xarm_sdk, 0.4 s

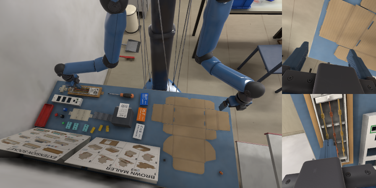R 132 -649 36, 0 0 -100, 98 -18 0, 0. L 388 360 107, 0 0 -100, 0 -100 0, 94. Base. Camera 666 -86 921, -44 -8 -89, 2 99 -10
right.set_servo_cartesian([132.3, -649.3, 36.3, 179.8, 0.1, 79.3])
right.set_gripper_position(0)
left.set_servo_cartesian([387.5, 360.2, 106.6, 180.0, 0.0, 0.0])
left.set_gripper_position(850)
base.move(0.0, 0.0, 0.0)

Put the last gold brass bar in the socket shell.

right.set_servo_cartesian([132.3, -649.3, 34.0, 179.8, 0.1, 79.3])
right.set_gripper_position(63)
left.set_servo_cartesian([387.6, 359.7, 106.9, 180.0, 0.0, 0.0])
base.move(0.1, 0.0, 0.0)
